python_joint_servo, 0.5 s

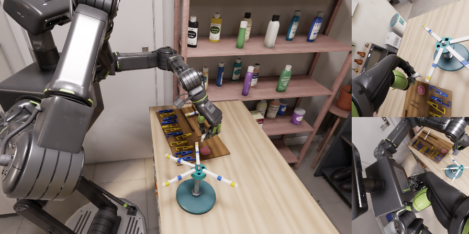R joints 114 38 -56 107 -25 99 -111, 172 -91 528, -82 1 -57, 42 68 -60, 49, tips 15 15 124, 21 79 125, 4 79 125, -12 80 122, -27 82 110. L joints 87 30 -82 99 63 -80 42, 528 72 207, -7 17 -98, -91 41 13, 6, tips 15 -36 124, 24 -56 125, 7 -57 125, -10 -42 56, -22 -42 51. Torso joints 463. Base. Camera 488 -596 759, -9 80 -59, 99 13 2
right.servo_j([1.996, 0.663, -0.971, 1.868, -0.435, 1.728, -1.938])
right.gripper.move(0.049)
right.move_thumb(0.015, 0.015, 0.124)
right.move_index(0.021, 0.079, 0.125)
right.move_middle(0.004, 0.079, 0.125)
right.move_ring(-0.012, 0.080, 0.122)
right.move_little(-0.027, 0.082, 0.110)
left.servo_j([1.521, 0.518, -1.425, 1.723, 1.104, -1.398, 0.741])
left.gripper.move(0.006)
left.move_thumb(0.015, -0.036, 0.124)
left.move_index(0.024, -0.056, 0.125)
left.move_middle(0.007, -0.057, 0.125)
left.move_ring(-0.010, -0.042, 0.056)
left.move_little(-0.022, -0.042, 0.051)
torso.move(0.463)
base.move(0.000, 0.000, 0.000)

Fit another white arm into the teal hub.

right.servo_j([1.996, 0.662, -0.971, 1.870, -0.435, 1.727, -1.937])
right.gripper.move(0.050)
right.move_index(0.021, 0.080, 0.125)
right.move_ring(-0.012, 0.079, 0.122)
left.servo_j([1.494, 0.270, -1.396, 1.488, 1.208, -1.200, 0.305])
left.gripper.move(0.000)
left.move_thumb(0.019, -0.055, 0.117)
left.move_index(0.022, -0.047, 0.122)
left.move_middle(0.005, -0.049, 0.121)
left.move_ring(-0.011, -0.042, 0.056)
left.move_little(-0.021, -0.041, 0.052)
